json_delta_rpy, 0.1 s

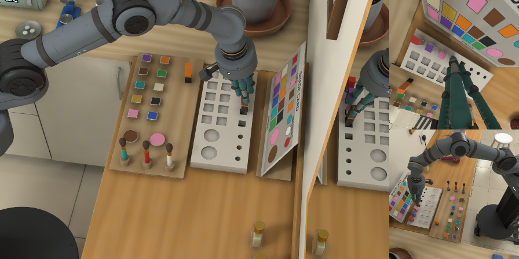R 759 -65 111, 23 1 -97, 70 -70 15, 22. Base. Camera 237 -1028 1477, 21 54 -82, 94 -35 1

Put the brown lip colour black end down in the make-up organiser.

{"arm": {"position": {"x": 0.4, "y": 0.5, "z": 0.0}, "grip": 0.13}}
